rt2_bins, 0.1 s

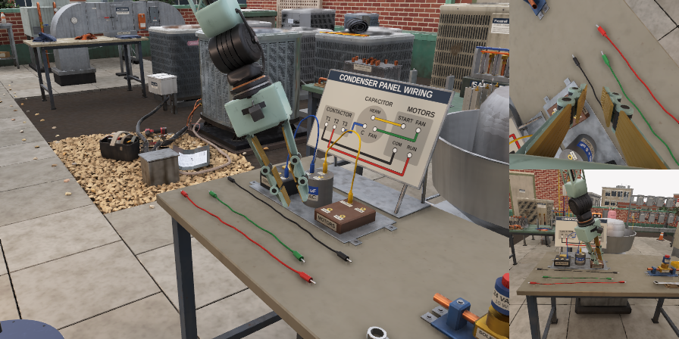R 693 -629 118, 22 -34 -92, -65 65 -39, 32. Base. Camera 105 -1343 535, 52 77 -36, 83 -56 -1

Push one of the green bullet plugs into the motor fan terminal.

0 124 122 125 121 139 136 209 128 128 128
